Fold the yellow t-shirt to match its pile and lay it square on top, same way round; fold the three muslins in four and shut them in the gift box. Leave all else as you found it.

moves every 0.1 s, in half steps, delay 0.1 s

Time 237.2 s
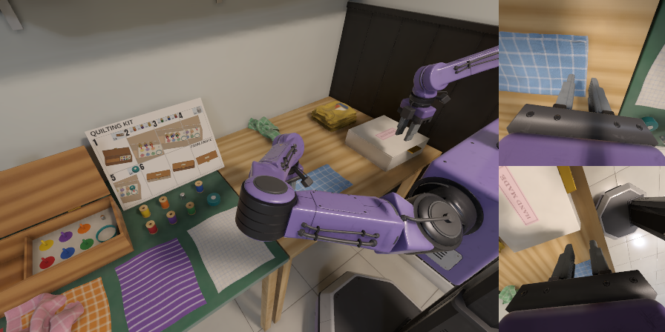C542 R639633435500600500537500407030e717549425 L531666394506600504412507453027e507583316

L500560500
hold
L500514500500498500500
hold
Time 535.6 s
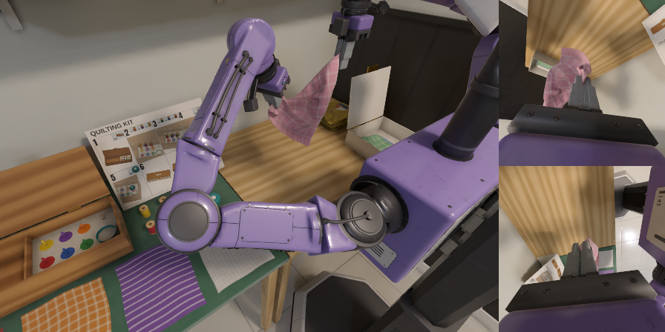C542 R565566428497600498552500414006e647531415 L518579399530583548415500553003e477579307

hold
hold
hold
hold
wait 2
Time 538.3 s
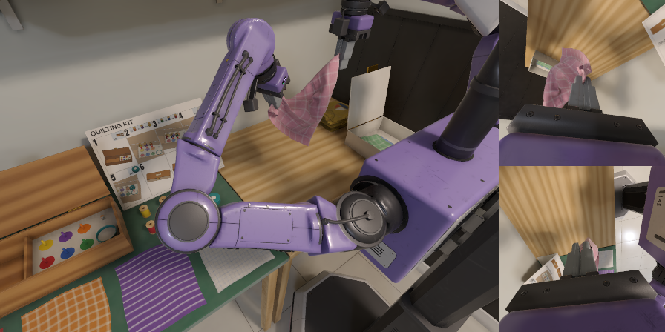C542 R565566428497600498552500414006e647531415 L518579399530583548415500553009e477579307

hold
hold
hold
hold
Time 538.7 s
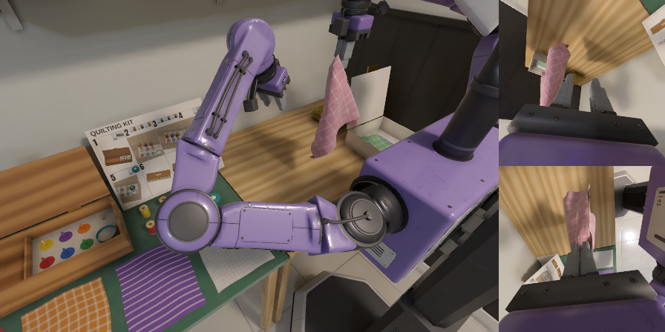C542 R565566428497600498552500414006e647531415 L518579399530583548415500553032e477579307

hold
hold
hold
hold
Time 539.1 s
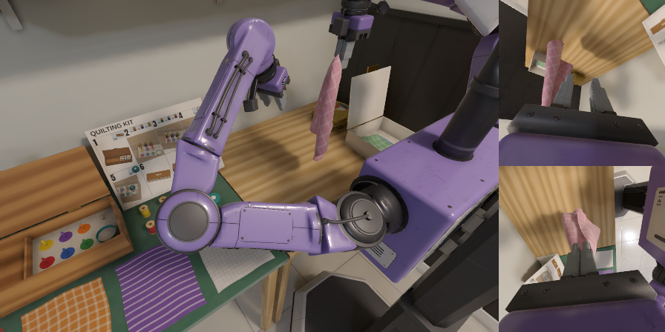C542 R565566428497600498552500414006e647531415 L518579399530583548415500553032e477579307

L494518497507510493500
L485534496515518486500
L479550494522526482500
L477554494526528479500
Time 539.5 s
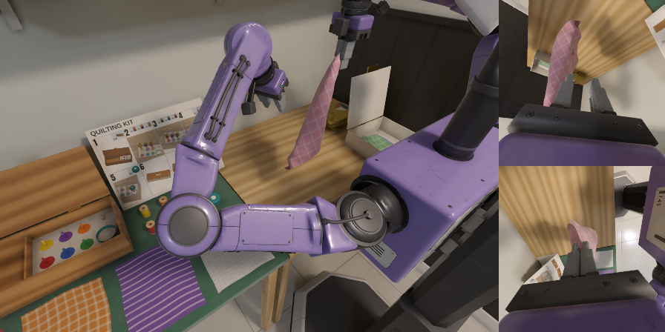C542 R565566428497600498552500414006e647531415 L517581399533581549417501556032e477581305

L481556496528528479500
L488558499528528477500
L496558502526526477500
L500558504524526475500
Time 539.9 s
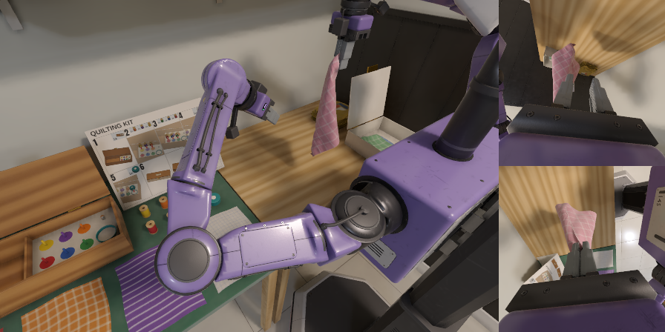C542 R565566428497600498552500414006e647531415 L514589398550568553427501568032e478589295

L505558508523526473500
L507560509521526472500
L509560513521524470500
L512562515519524470500
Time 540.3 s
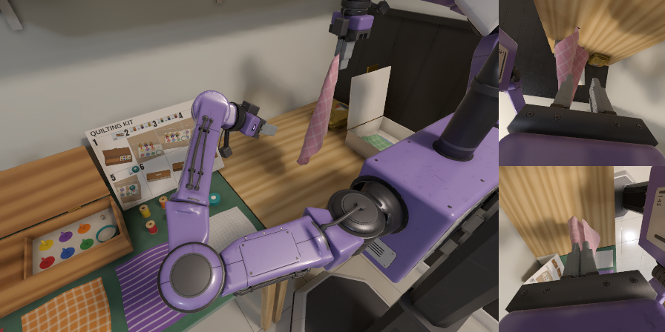C542 R565566428497600498552500414006e647531415 L515599399566553552438501578032e479593290

L516562518521522470500
L520562520521522472500
L522562522521522472500
L525558524519522474500
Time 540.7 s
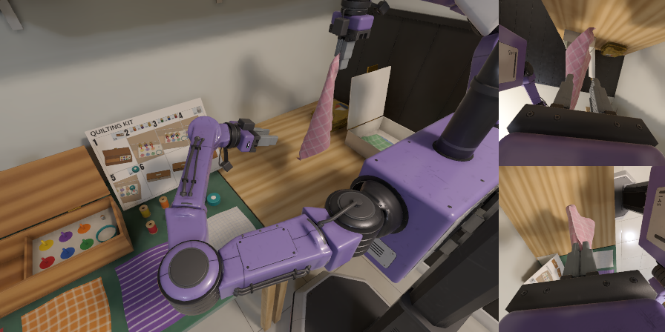C542 R565566428497600498552500414006e647531415 L517609402582533547450502586032e478597294

L520544518514516480500
hold
L504508504504504496500
hold
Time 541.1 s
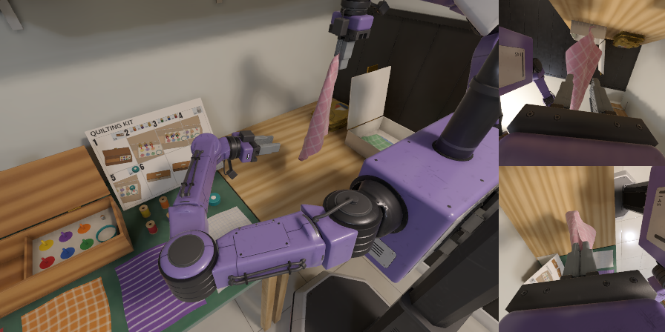C542 R565566428497600498552500414006e647531415 L520616405588522542457500590032e476599298

hold
hold
hold
hold
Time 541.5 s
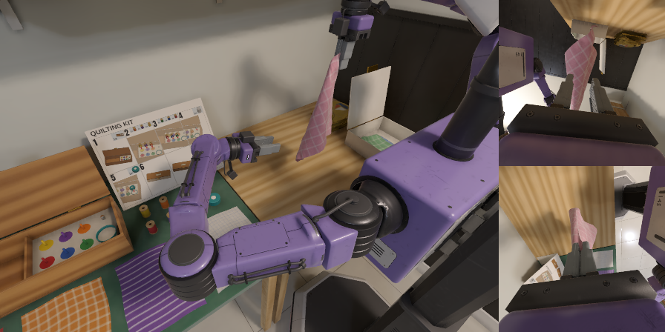C542 R565566428497600498552500414006e647531415 L520616405589521541458500591032e476599299

hold
hold
hold
hold
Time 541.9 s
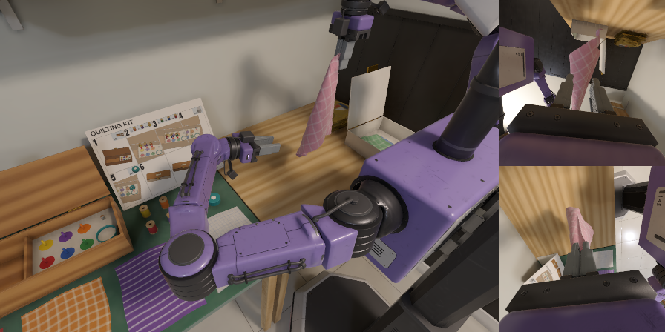C542 R565566428497600498552500414006e647531415 L520616405589521541458500591032e476599299

hold
hold
hold
hold
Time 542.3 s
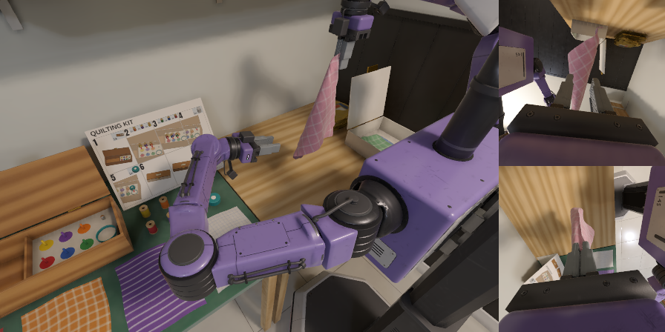C542 R565566428497600498552500414006e647531415 L520616405589521541458500591032e476599299

hold
hold
hold
hold
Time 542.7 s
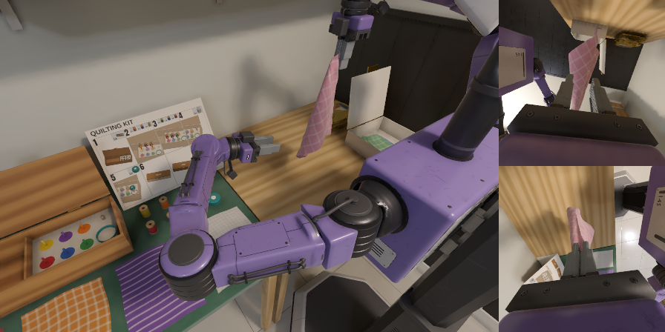C542 R565566428497600498552500414006e647531415 L520616405589521541458500591032e476599299

hold
hold
hold
hold
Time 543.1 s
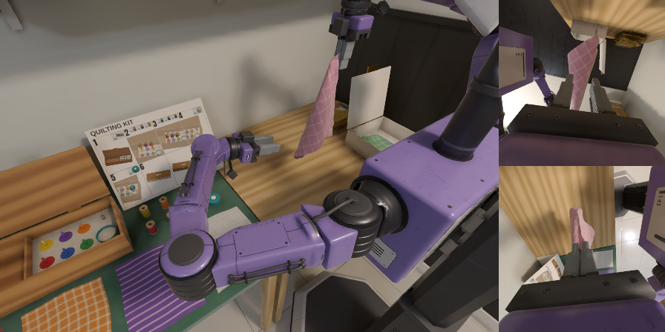C542 R565566428497600498552500414006e647531415 L520616405589521541458500591032e476599299

hold
hold
hold
hold
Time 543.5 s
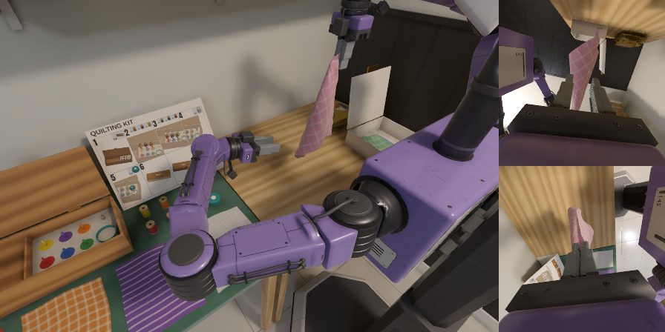C542 R565566428497600498552500414006e647531415 L520616405589521541458500591032e476599299

hold
hold
hold
hold
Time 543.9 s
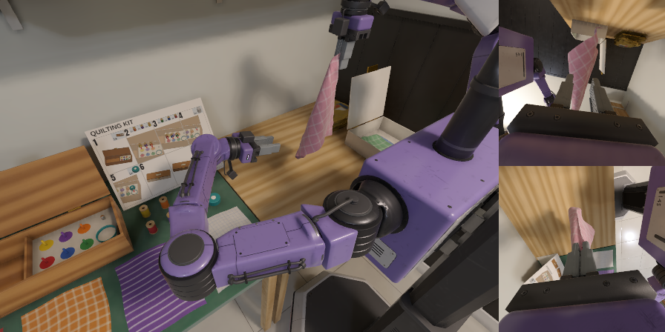C542 R565566428497600498552500414006e647531415 L520616405589521541458500591032e476599299

hold
hold
hold
hold
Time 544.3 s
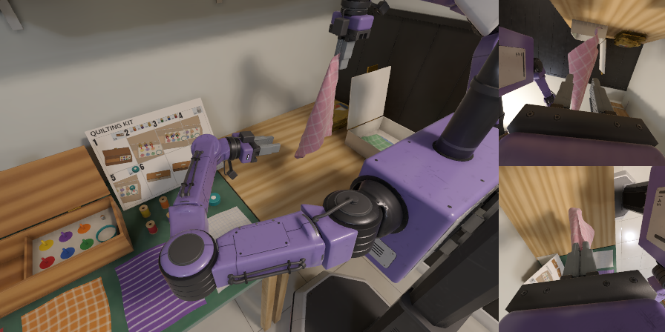C542 R565566428497600498552500414006e647531415 L520616405589521541458500591032e476599299

hold
hold
hold
hold
hold
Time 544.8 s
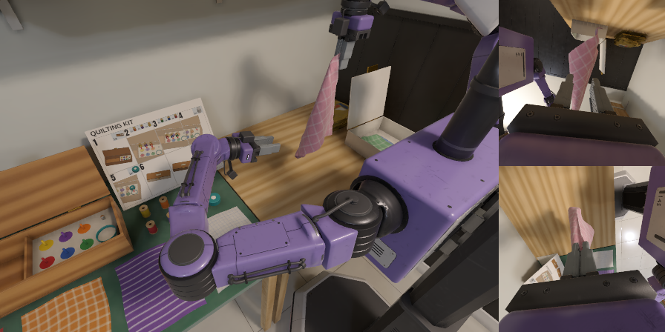C542 R565566428497600498552500414006e647531415 L520616405589521541458500591032e476599299

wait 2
R500498500500498500500
R500500500504488496500e495506511
R500500500507476493500e490510519
R500500500511466491500
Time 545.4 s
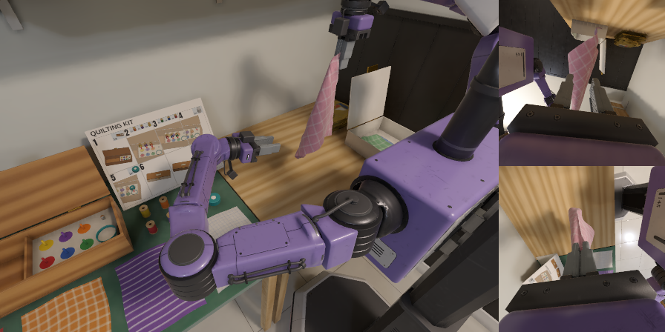C542 R565566428498600499554500416006e647531415 L520616405589521541458500591032e476599299

R500500500513462491500
R500500500513460491500
R500500498513460491500
R500500500513458491500
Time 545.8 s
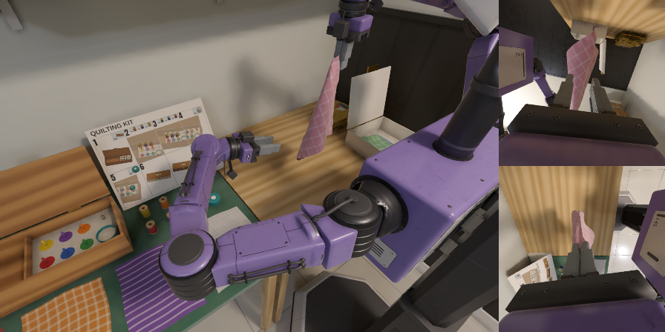C542 R565566428502600506570502429006e645532417 L520616405589521541458500591032e476599299

R500500500511460491500
R500500500513460491500e491508509
R502500500513460491500
R502500500513458491500
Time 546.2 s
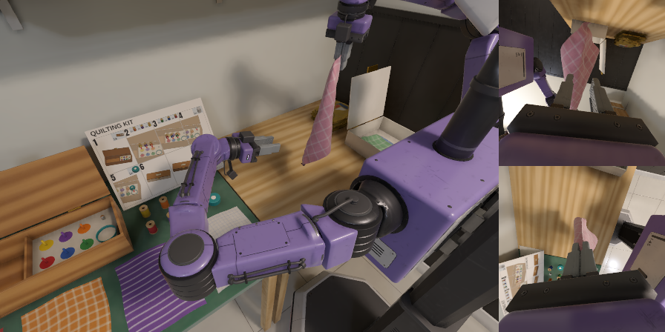C542 R565566428505599513584503446006e643533418 L520616405589521541458500591032e476599299

R502500500513460491500
R500498502513460491500
R500498500513460493500
R500500502516460496500
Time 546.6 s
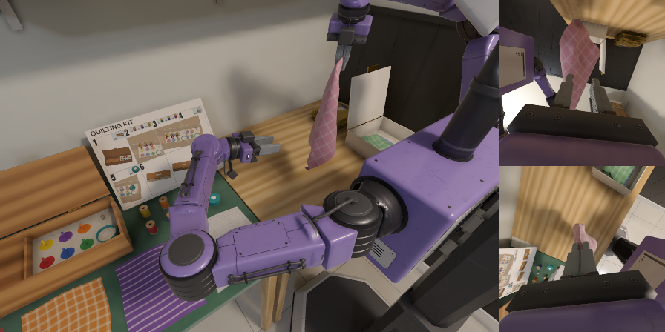C542 R565566428507597522594501466006e642534419 L520616405589521541458500591032e476599299

R500500502518462500500
R500500502520462502500
R500498500520462502500
R500500500518462502500e515516529
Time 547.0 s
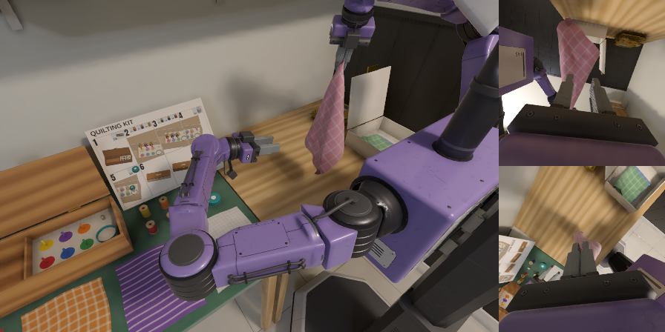C542 R565566428502595532599503487006e644535421 L520616405589521541458500591032e476599299

R500500500518462502500
R500500500518462502500
R500500500520462502500
R500498500520462502500
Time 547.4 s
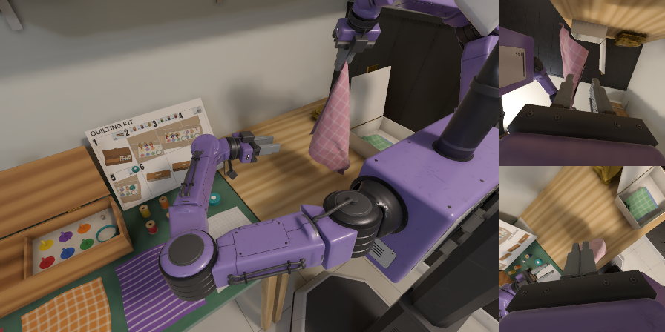C542 R565566428492590542599504510006e647538427 L520616405589521541458500591032e476599299

R500500500520462502500
R500500500518462502500
R502500500518462502500
R502500500518462502500
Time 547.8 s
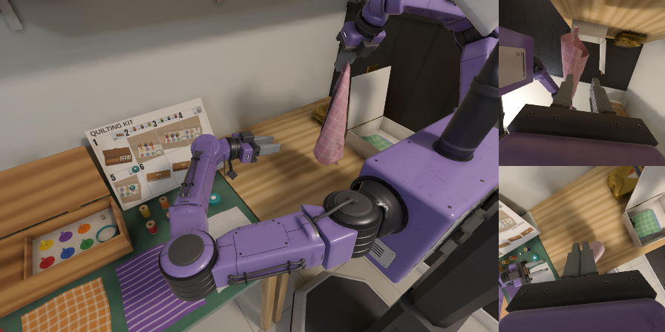C542 R564566428483586548596503529006e650540430 L520616405589521541458500591032e476599299

R502500498518464502500
R502500498514474501500
hold
hold
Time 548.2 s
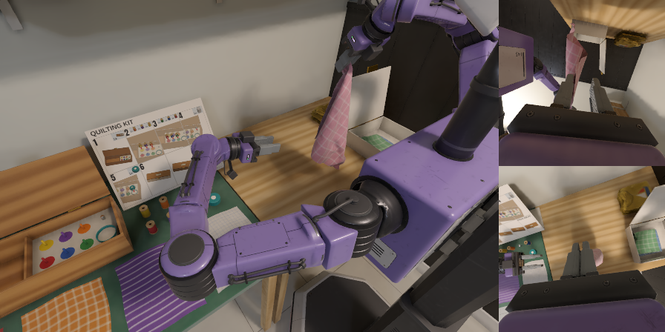C542 R565566428473581552589500546006e652544434 L520616405589521541458500591032e476599299

hold
hold
hold
hold
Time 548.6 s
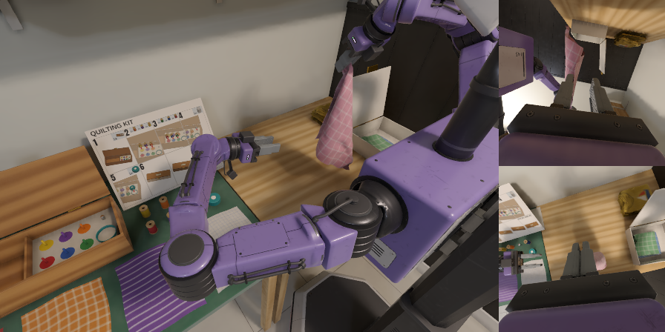C542 R565566428473581552588500547006e653545434 L520616405589521541458500591032e476599299

hold
hold
hold
hold
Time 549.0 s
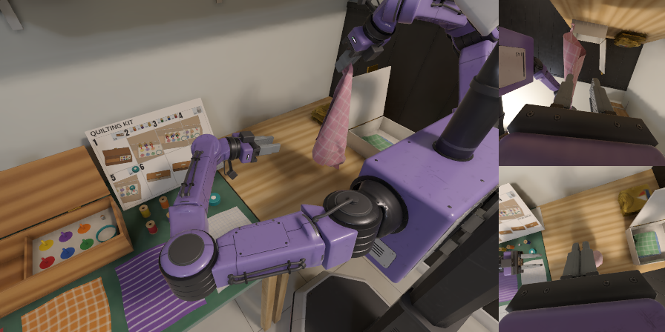C542 R565566428473581552589500547006e653545434 L520616405589521541458500591032e476599299

hold
hold
hold
hold
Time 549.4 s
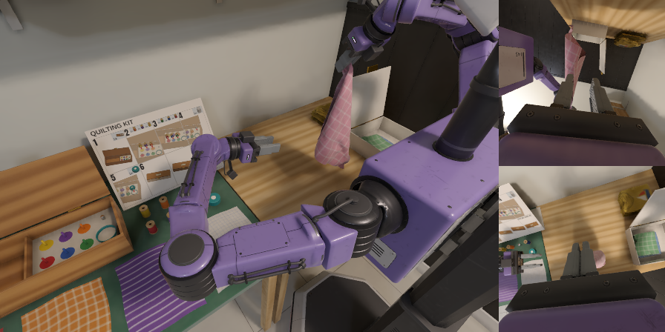C542 R565566428473581552589500547006e653545434 L520616405589521541458500591032e476599299

hold
hold
hold
hold
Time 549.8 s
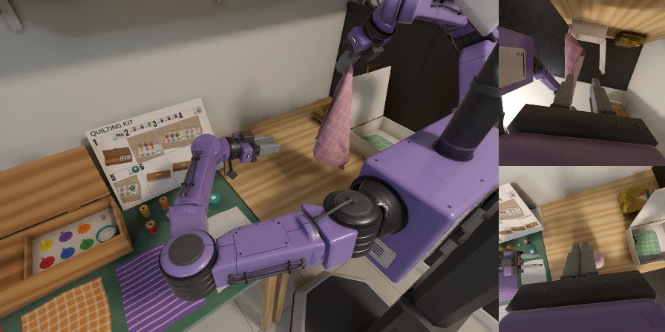C542 R565566428473581552589500547006e653545434 L520616405589521541458500591032e476599299

hold
hold
hold
hold
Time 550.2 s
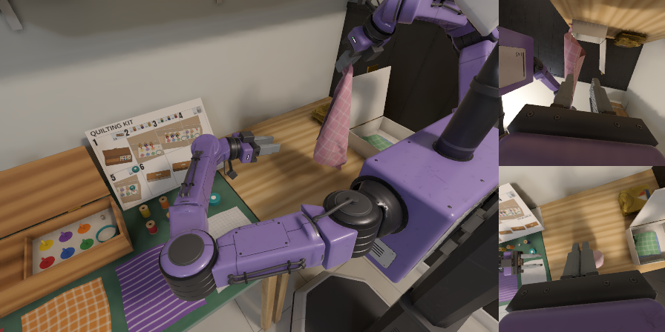C542 R565566428473581552589500547006e653545434 L520616405589521541458500591032e476599299

hold
hold
hold
hold
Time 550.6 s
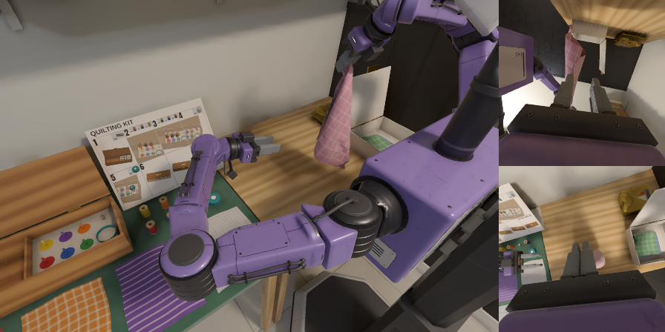C542 R565566428473581552589500547006e653545434 L520616405589521541458500591032e476599299

hold
hold
hold
hold
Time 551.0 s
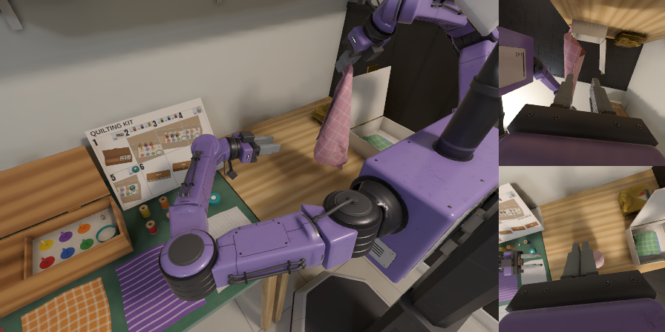C542 R565566428473581552589500547006e653545434 L520616405589521541458500591032e476599299

hold
hold
hold
hold
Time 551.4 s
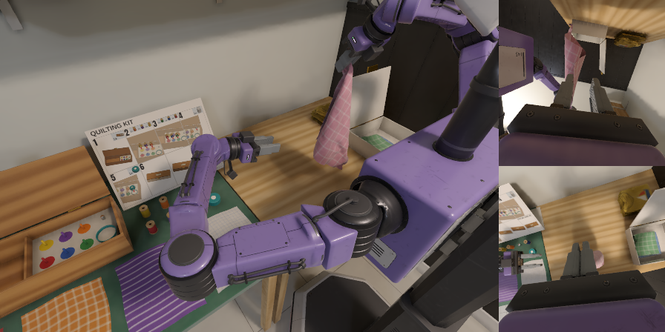C542 R565566428473581552589500547006e653545434 L520616405589521541458500591032e476599299

hold
hold
hold
hold
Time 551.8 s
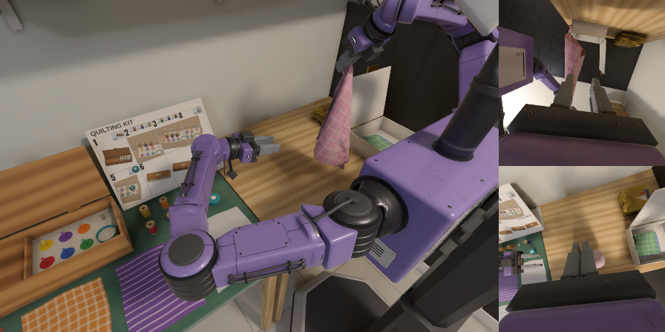C542 R565566428473581552589500547006e653545434 L520616405589521541458500591032e476599299

hold
hold
hold
hold
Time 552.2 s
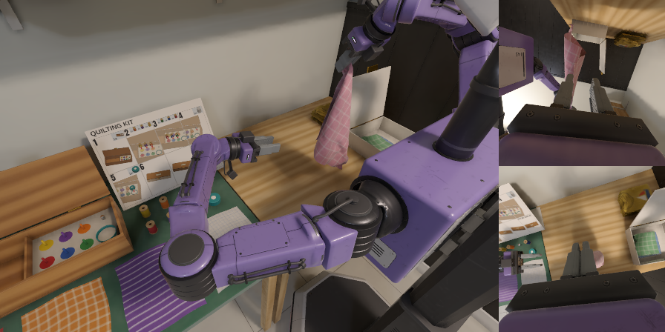C542 R565566428473581552589500547006e653545434 L520616405589521541458500591032e476599299

hold
L505498489500496500490
L510496481500490500500
L515496474498486500500
L519494474498486500500
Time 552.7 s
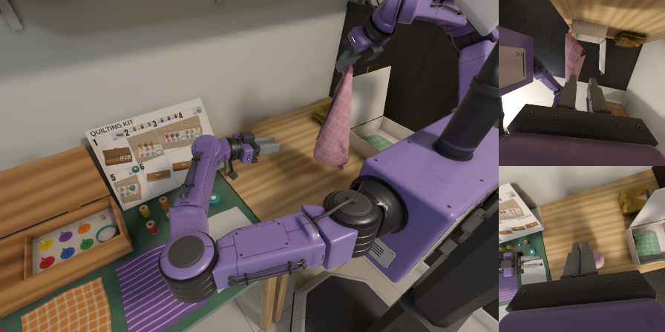C542 R565566428473581552589500547006e653545434 L520616404588521543456500590022e477599297

L522494478498486502500
L522496482500486502500
L523496488500484502500
L525496489500484500500
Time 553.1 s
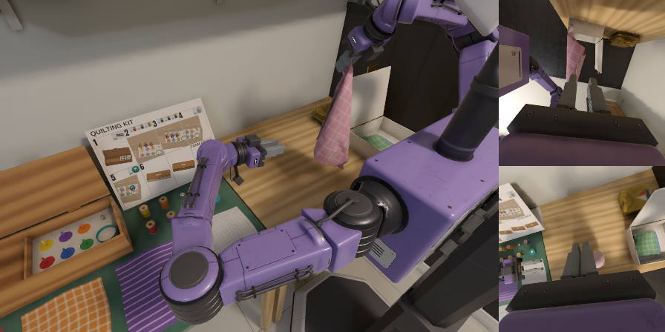C542 R565566428473581552589500547006e653545434 L524615400584522550449500586022e480598289

L527496493500484500500
L530498497500486500500
L530498501500486502500
L531498505498486502500
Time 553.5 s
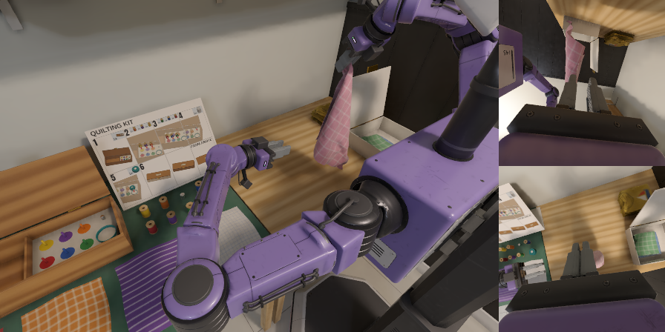C542 R565566428473581552589500547006e653545434 L528615399579522557441500581022e482597283

L531500507498484502500
L533500509498484500500
L535500510498484500500
L536500512500484500500
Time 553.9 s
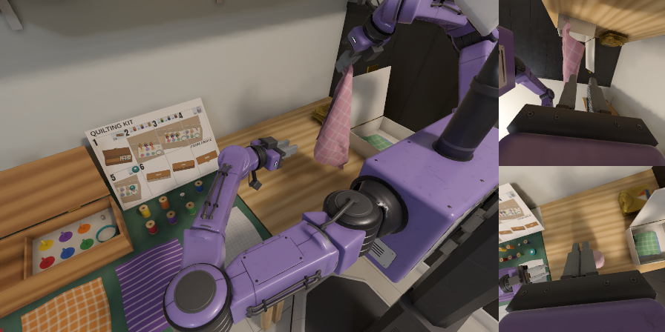C542 R565566428473581552589500547006e653545434 L533615400574523563435500576022e483597282

L536500514500486502500
L536500514500486502500
L538502520
L541504526500492500500
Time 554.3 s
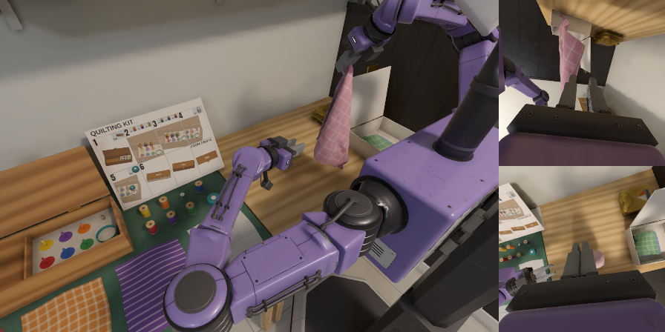C542 R565566428473581552589500547006e653545434 L539615402568524569429500570022e483597283

L544510538
L545514545
L534512539
hold
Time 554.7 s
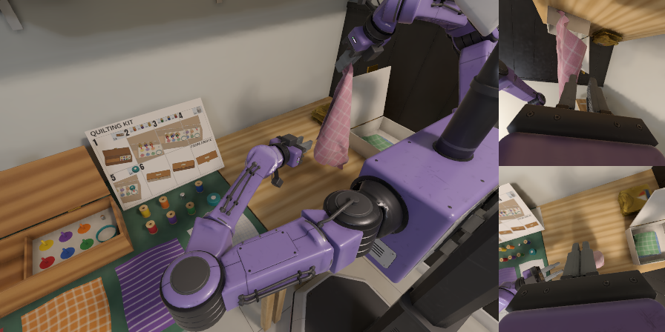C542 R565566428473581552589500547006e653545434 L545616407567524571427500569022e479598289

hold
hold
L500500498
hold
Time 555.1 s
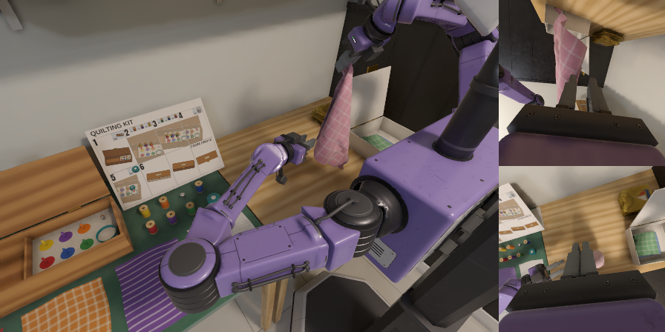C542 R565566428473581552589500547006e653545434 L547617410566524571427500568022e478598294

hold
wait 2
L502500500502500502500
Re500500500 L509504507509502509500e497510512
L516508514516506518500
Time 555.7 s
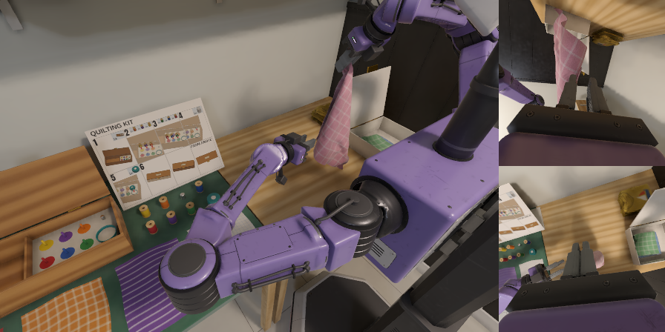C542 R565566428473581552589500547006e653545434 L547617410566524571427499568022e478598294

L522510522521508524500
L525510526521508524500
L525510527
L525508526509502509500
